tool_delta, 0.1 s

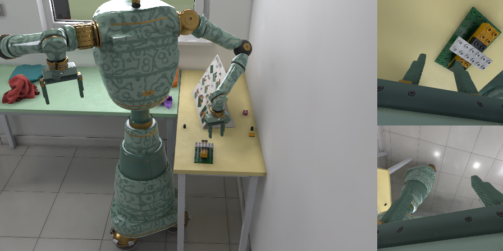R -432 706 1188, 1 100 0, -91 1 -42, 110. L 167 1136 1569, 1 100 -4, -96 0 -29, 52. Base. Camera 1233, 1 57 82, 100 -2 0

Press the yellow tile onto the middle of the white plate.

R500500500 L485446501502504470491 B500500500
